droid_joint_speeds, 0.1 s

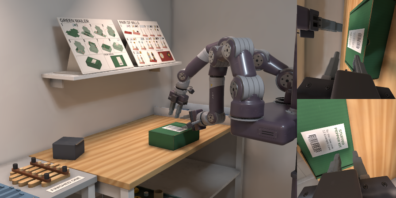R joints -14 58 -3 75 -4 32 -78, 622 -58 142, 28 3 -96, 96 8 28, 31. L joints -32 27 63 92 21 -74 -89, 491 16 133, 94 -17 -30, -29 5 -95, 37. Torso joints 792. Base. Camera -623 1432 574, 68 -71 -18, -72 -69 0

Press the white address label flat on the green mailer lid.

[0.40, -0.39, 0.11, 0.42, 0.16, -0.11, -0.54, 0.44, 0.73, -0.34, 0.28, 0.47, -0.73, -0.41, 0.04, 0.42, 0.001, 0.000, 0.000, 0.00]
